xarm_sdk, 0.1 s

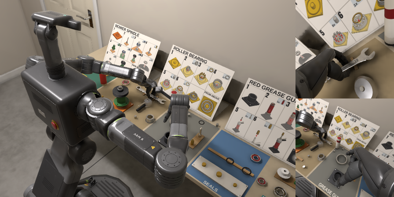R 348 -297 203, -6 34 -94, 98 18 0, 70, tips 15 -11 123, 15 105 124, 7 43 74, -10 40 66, -21 39 59. L 551 5 17, 0 0 -100, -100 -3 0, 22, tips 15 -28 124, 24 -66 125, 6 -65 125, -10 -40 66, -21 -39 60. Base. Camera -384 -811 1054, 56 51 -65, 67 -74 0
right.set_servo_cartesian([348.5, -297.1, 202.7, 179.8, -20.1, 100.4])
right.set_gripper_position(620)
right.move_thumb(14.6, -11.0, 123.4)
right.move_index(15.0, 105.0, 123.9)
right.move_middle(6.5, 43.2, 73.8)
right.move_ring(-9.7, 40.2, 65.9)
right.move_little(-21.4, 39.4, 59.4)
left.set_servo_cartesian([550.6, 4.9, 16.8, 180.0, 0.3, -88.5])
left.set_gripper_position(198)
left.move_thumb(15.4, -28.2, 124.4)
left.move_index(23.6, -65.9, 125.2)
left.move_middle(6.4, -65.3, 125.1)
left.move_ring(-9.8, -40.2, 65.7)
left.move_little(-21.3, -39.1, 59.5)
base.move(0.0, 0.0, 0.0)

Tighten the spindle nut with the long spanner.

right.set_servo_cartesian([348.4, -297.1, 202.8, 179.8, -20.1, 100.5])
right.set_gripper_position(621)
right.move_thumb(14.7, -11.7, 122.7)
right.move_index(15.1, 104.5, 123.6)
right.move_middle(5.7, 43.5, 73.5)
right.move_ring(-9.7, 40.6, 65.7)
right.move_little(-21.3, 39.1, 59.4)
left.set_servo_cartesian([550.8, 4.9, 16.7, 180.2, 0.1, -88.7])
left.set_gripper_position(132)
left.move_thumb(15.4, -32.2, 124.4)
left.move_index(23.6, -61.9, 125.2)
left.move_middle(6.3, -60.3, 125.1)
left.move_ring(-9.9, -39.5, 66.2)
left.move_little(-20.9, -38.3, 59.7)
base.move(-0.2, -0.1, 0.0)
